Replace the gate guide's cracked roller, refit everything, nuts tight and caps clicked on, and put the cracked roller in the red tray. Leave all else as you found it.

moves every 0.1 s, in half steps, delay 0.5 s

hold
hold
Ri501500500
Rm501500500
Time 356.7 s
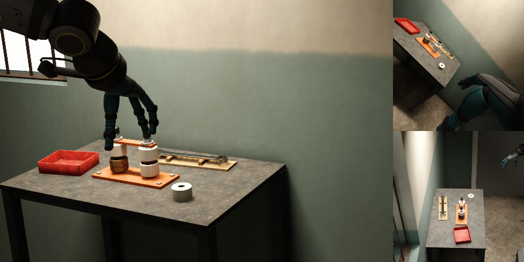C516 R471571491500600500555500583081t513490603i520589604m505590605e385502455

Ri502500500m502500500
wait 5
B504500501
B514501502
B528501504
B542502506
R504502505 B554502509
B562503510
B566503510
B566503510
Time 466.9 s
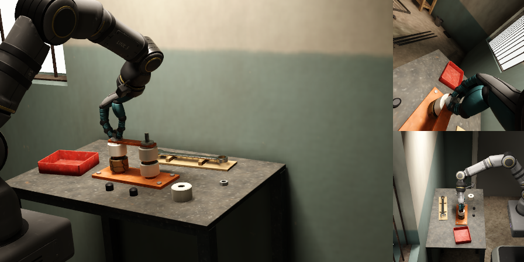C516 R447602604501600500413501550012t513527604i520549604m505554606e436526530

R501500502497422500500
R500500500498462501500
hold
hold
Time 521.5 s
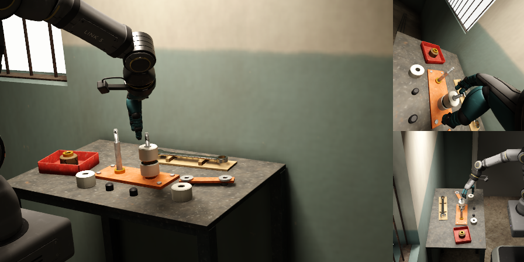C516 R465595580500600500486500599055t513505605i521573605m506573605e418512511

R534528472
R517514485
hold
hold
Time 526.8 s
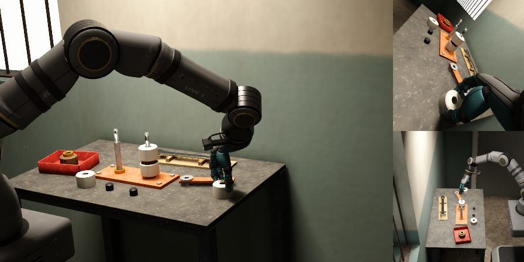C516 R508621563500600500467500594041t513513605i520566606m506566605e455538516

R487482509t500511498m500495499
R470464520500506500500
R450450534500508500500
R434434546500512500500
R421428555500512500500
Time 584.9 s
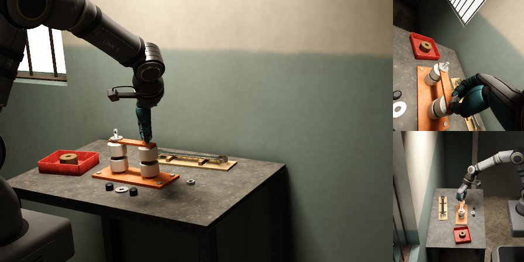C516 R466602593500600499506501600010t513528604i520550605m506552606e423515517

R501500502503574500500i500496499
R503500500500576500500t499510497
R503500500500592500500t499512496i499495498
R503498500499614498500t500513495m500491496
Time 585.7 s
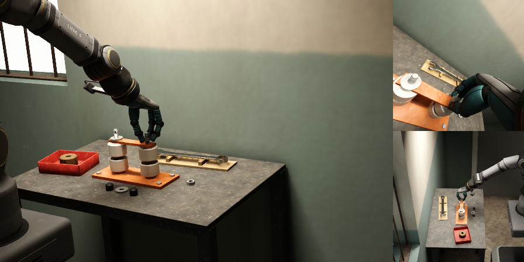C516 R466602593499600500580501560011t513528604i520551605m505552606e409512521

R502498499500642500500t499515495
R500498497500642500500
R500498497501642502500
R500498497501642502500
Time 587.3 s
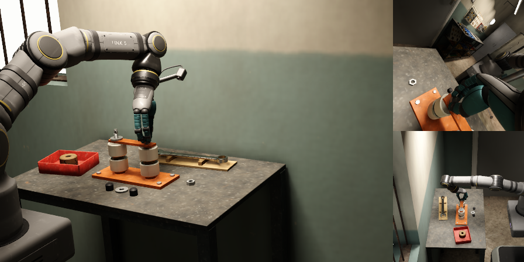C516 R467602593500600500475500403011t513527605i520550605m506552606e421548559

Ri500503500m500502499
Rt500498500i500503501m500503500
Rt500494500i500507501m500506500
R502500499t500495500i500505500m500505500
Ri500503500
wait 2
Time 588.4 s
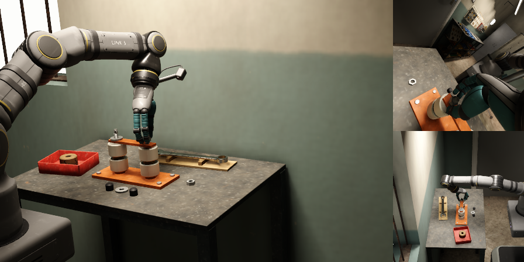C516 R467602593500600500475500403026t513520605i520559605m506559605e421548559

R500500500500440500500
R500500500500398500500
R500498500500370500500
R502498499500360500500
R502498499500358500500
R499498498499358498500
R499500498499358498500
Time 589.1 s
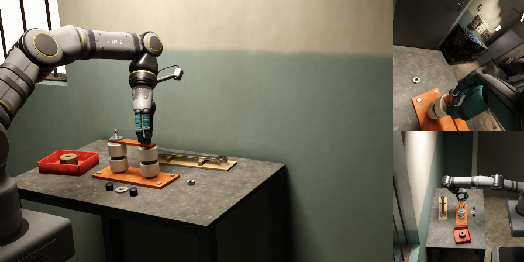C516 R467602593500600500492500400026t513520605i520558605m506559605e419547559

R497500500499358498500
R500500500500358500500
R498500501500358500500
R498502501501358502500
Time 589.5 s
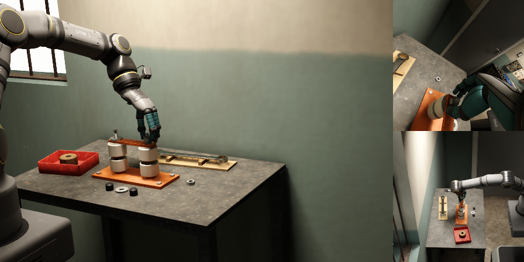C516 R467602593500600500571501429026t513520605i520558605m506559605e402529549

R497502500501368502500
R502498499502390499500
R504496499502410499500
R506496501502424499500
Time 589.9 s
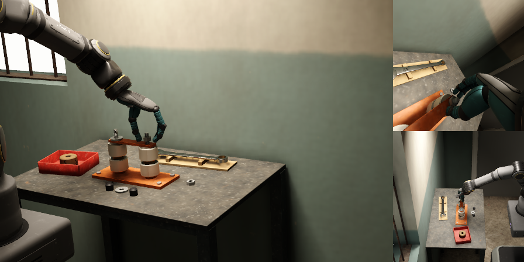C516 R467602593500600499600500503026t513520605i520558605m506559605e401517533

R506498501502428499500
R504496499502426499500
R503498500500422500500
R501498502500418500500
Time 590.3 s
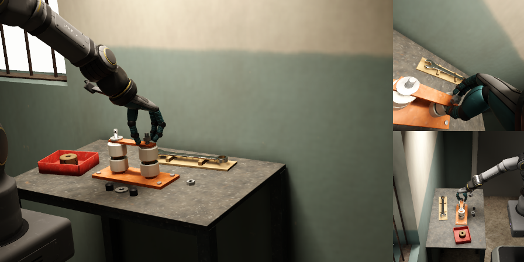C516 R466603592499600499580501560026t513520605i520558605m506559605e407513523

R501498504501402502500
R502498503501384502500
R503498500503368500500
R503498500503360500500
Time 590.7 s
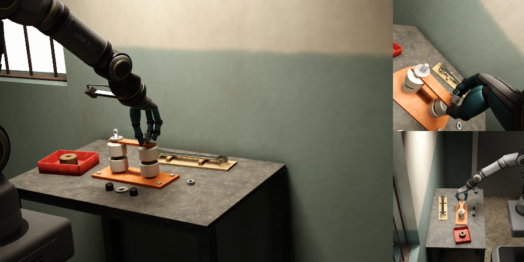C516 R467602592500600499549501587026t513520605i520558605m506559605e414512518

R502500499501358502500
R502500499500358500500
R502502499498358501500
R500502497498360501500
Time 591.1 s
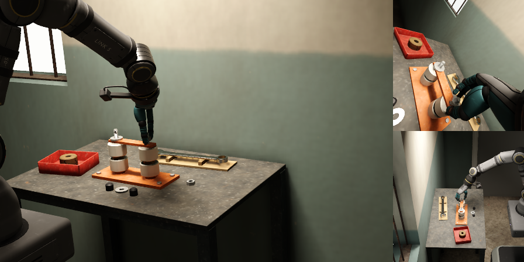C516 R466602593500600499495501600026t513520605i520558605m506559605e424515516

R502502499497360500500
R502500499499360498500
R500498500499360498500
R499498498498366501500
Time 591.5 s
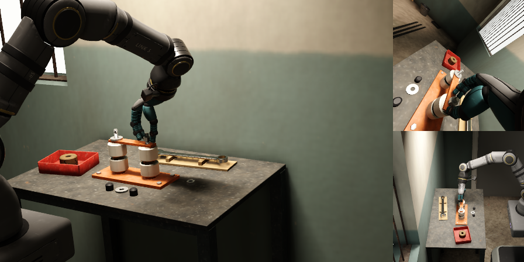C516 R467602593500600501424500565026t513520605i520558605m506559605e439525522

R497498500498400501500
hold
R500498500
hold
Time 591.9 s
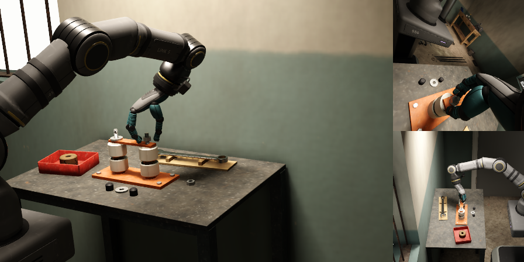C516 R467602593500600501400500491026t513520605i520558605m506559605e447540534

hold
hold
Rt500507500i500495500m500494500
Rm500489500
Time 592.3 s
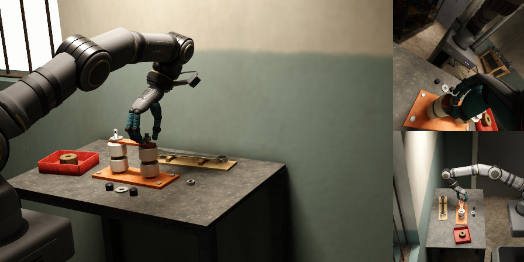C516 R467602593499600500419500442026t513520605i520558605m506559605e445549544

Rt500507500i500494500m500494500
Rt500506500i500494500m499494500
Rt500501500i500494500m499499500
Rt500507498i499498499m499496498
R500500500500498500500t501512496i499497498m500493497
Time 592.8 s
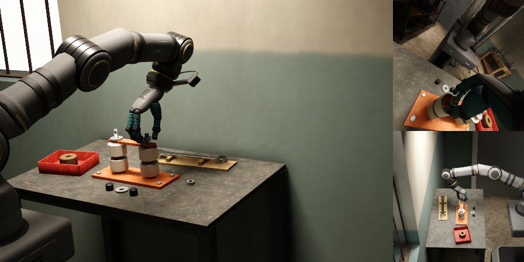C516 R467602593500600500419500441018t513524605i520555606m506555606e445549545

Rm500494497
R500498500500518500500t500513496i499496499m500493498
R499498498500562500500
R499498498500604500500
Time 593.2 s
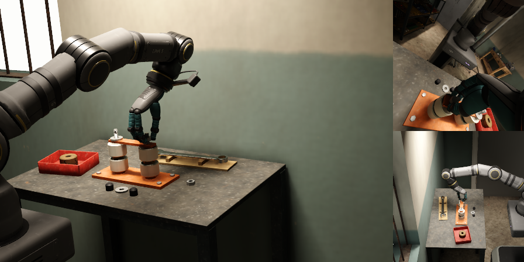C516 R467602593500600500419500441013t513525605i520550606m505551606e445549545

R500498500500630500500t500511497
R500498500500638500500
R500498500500642500500
R500498500501642502500
R500498500501642502500
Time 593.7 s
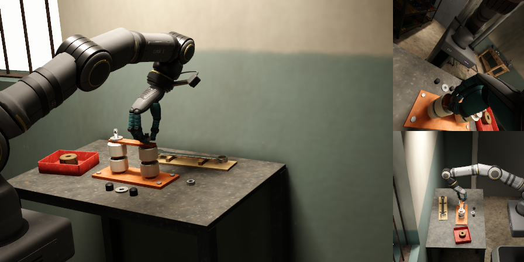C516 R467602593500600500414500449011t514527605i520551605m505551606e445549544

R500498500503640500500t500514495m499492496
R501500502500640500500t500515495i499496498
R503500500500642500500t500517494i499495498m500491496
R503500500500642500500
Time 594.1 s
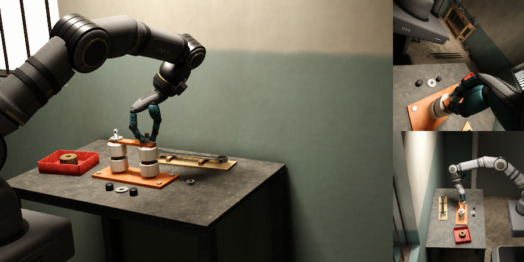C516 R467602593501600500402501521011t513527605i520550605m505550606e447536530

R502498499502632499500
R502498499502612499500m499491496
R502498499502592499500
R503498500500580500500
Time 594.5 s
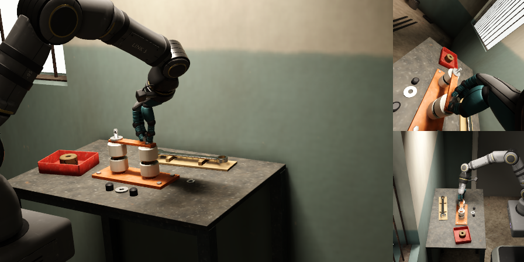C516 R466602593500600500447500585011t513527605i520550605m505550606e436522519

R503498500500576500500t501514495
R503498500500574500500m499490495
R501498502500574500500t500511497i500497499m499491496
R503498500500574500500t500510497
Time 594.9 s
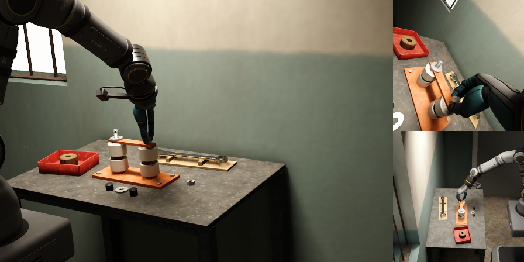C516 R466602593500600500520500598010t512527604i520550605m506551606e421514516

R502498499500592500500t500511497
R502498499502612499500t501513496i499496499e450520564
R503498500500632497500t501514495i499495498m500490495
R504496499499640496500t501515495m500489495
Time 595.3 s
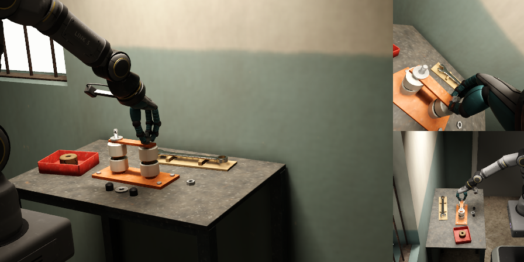C516 R466602593500600499560501580010t513528604i520550605m506551606e413512518

R504496499499644498500t500513496i499496499m500490496
R502498499500642500500t501515495
R502498499500642500500t501516494
R499498498500642500500t501517494
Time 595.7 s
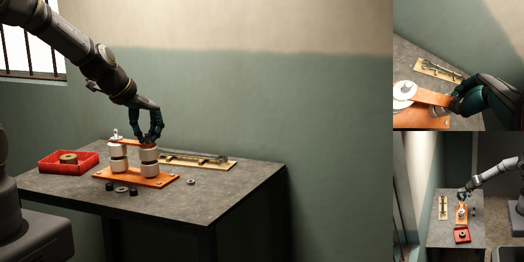C516 R466602593498600500591502542011t512527605i520550605m505551606e406513525

R499498498500642500500m499490495
R499500498501642502500
R500500497501640502500
R500498497500638503500
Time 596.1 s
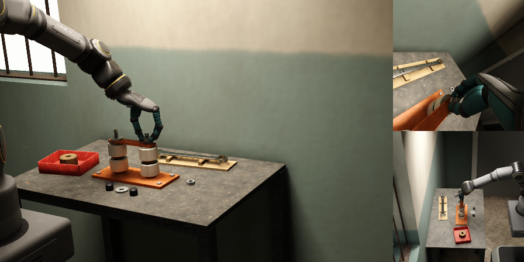C516 R467602593500600500594500465011t512526605i520549605m506550606e401522541

R500498497500604503500
R499498498500560503500
hold
Rt501512496i499498499m498491495
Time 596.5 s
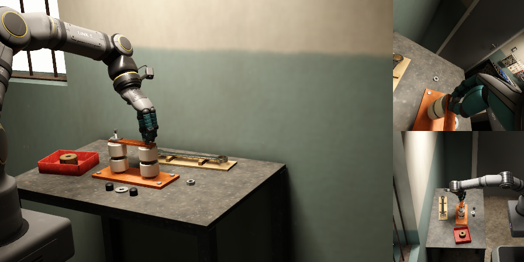C516 R467602593501600500539500408010t512527605i520550605m506551606e407537555

hold
Rt501514495i499497498m498490495
Rt500509498i500498500m500494498
Rt500502500i500499500m501499500
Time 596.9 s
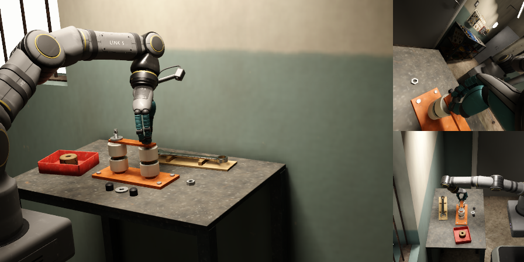C516 R467602593500600500477500403010t512527604i520550605m507551606e420548559

Rt499499500i500501500m501501500
Rt499499500i500502500m501502500
Rt499498500i500502500m500502500
Rt499498499i500503500m500503500
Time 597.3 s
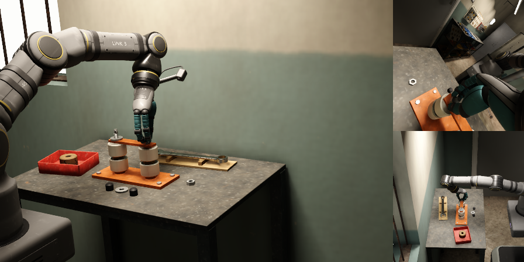C516 R467602593500600500474500403011t513527605i520550605m505550605e421548559

R502500499t499494499i500506500m500507499
Ri500506500
Rt500497500m500504500
Rm499501500
hold
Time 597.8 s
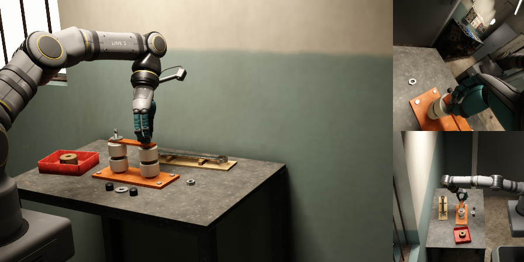C516 R467602593500600500475500403015t513524605i520552605m506552606e421548559

hold
R500500500500484500500
R500500500500444500500
R500500500500402500500
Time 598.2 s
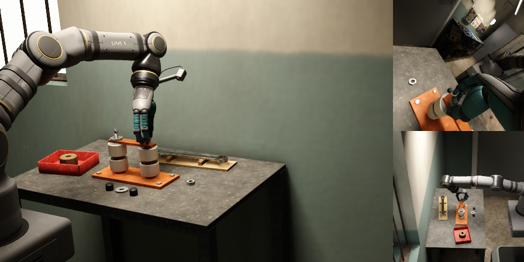C516 R467602593500600500475500403027t512519604i520558605m506559605e421548559

R500498500500372500500
R502498499500360500500
R502498499500358500500
R499498498499358498500
R499498498499358498500
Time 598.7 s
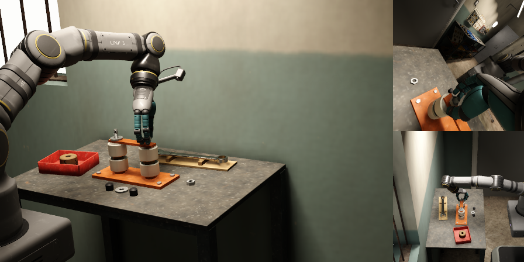C516 R467603593500600500483500401026t512519604i520558605m505559605e419547559

R499500498499358498500
R500500500500358500500
R498500501500358500500
R498500501501358502500
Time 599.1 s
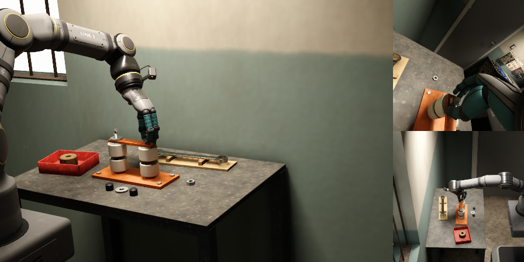C516 R467602593500600500554501416026t513520604i520559605m505559605e405534553

R498500501501368502500
R502500499502388499500
R503498500502408499500
R504496499502422499500
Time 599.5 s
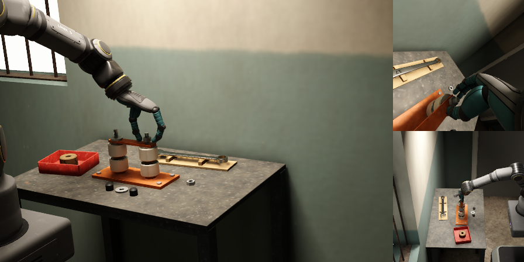C516 R467602592500600499598500480026t513520604i520559605m505559605e400520538

R504496499502426499500
R504496499502426499500
R504498502500424500500
R502498503500420500500
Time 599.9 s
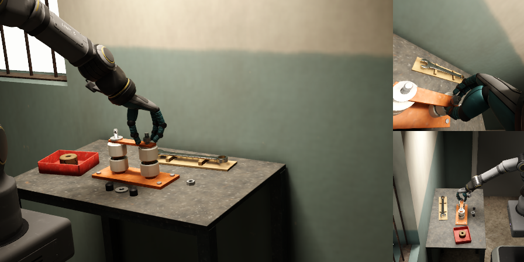C516 R466603592499600499584502554026t513520604i520559605m505559605e407513524

R502498503501404502500
R501498502501384502500
R501498502501368502500
R503500500503360500500
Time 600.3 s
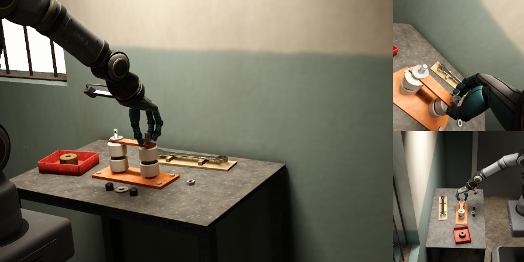C516 R466603592500600499554501584026t513520604i520559605m505559605e414512518

R502500499501358502500
R503502498500360500500
R502502499500360500500
R502502499500360500500
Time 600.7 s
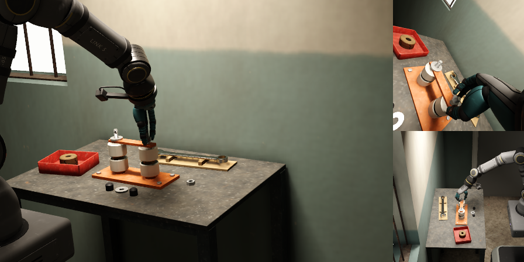C516 R466602593500600499506501600026t513520604i520559605m505559605e424515516

R502500499498360501500
R502500499497360500500
R502500499497360500500
R499498498499362498500
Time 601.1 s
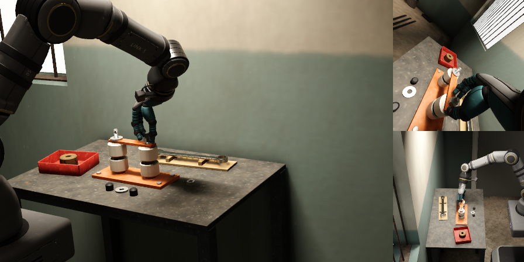C516 R467602593500600500426500567026t513520604i520559605m505559605e442528524

R499498498497396500500
R497496500497440500500
hold
R500498500500494500500
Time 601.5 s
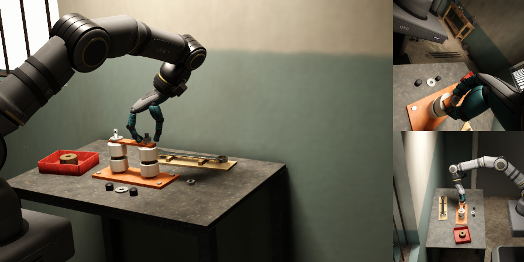C516 R467602593500600501400500503026t513520604i520559605m505559605e447540533

hold
hold
hold
Rt500505500i500496500m500496500
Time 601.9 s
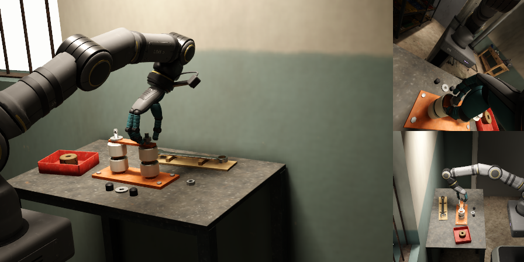C516 R467603593500600500418500443026t513520604i520559605m505559605e445549544

Rt500511500i500491500m500490500
Rt500504500i500499500m500499500
Ri500499500m500499500
Ri500496500m500496500
Ri500495500m500495500
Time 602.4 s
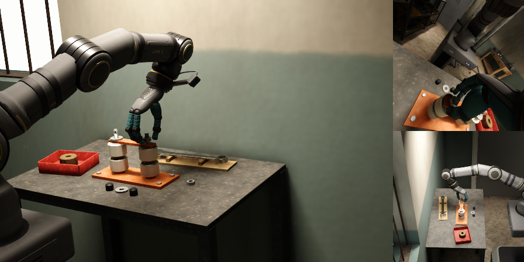C516 R467602593500600500419500441026t513520604i520558605m505559605e445550545

Ri500495500m500495500
Rt501504499i499500499m500499499
Rt501508498i499498499m500498498
Rt501508498m500497498
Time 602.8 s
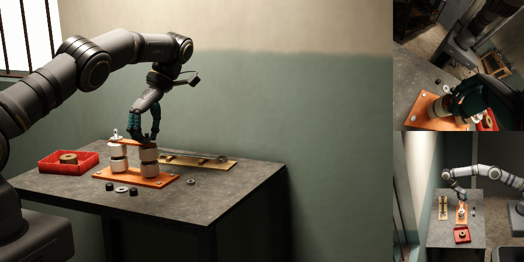C516 R467602593500600500419500441017t512524605i520555605m505554605e445550545

R500500500500516500500t501508498i499496499m500496498
R500500500500558500500t501509498
R502500499500600500500i499495498m500496498
R502498499500628500500t501510497m500495498
R500498500501638502500t501510497i499494498
R500498500501642502500t502512496m499494498
